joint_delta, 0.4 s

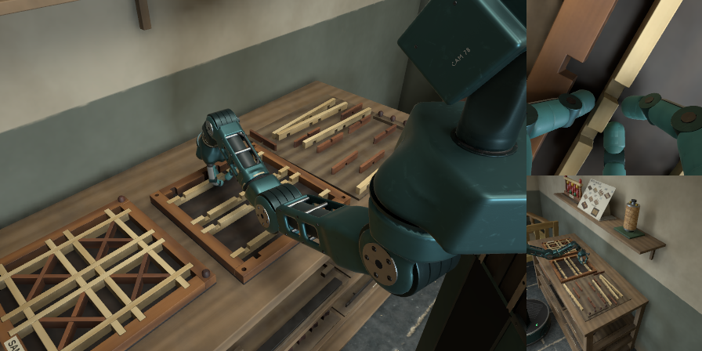R joints 59 57 58 0 -73 164, 390 -564 28, -12 -15 -98, -68 73 -3, 23, tips 0 -28 152, 14 8 152, -14 8 152. Torso joints 491. Base. Camera 284 389 745, -1 -80 -60, -100 2 0

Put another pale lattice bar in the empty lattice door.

R500505503500491500498t500504500i500500500m500500500 B500500500
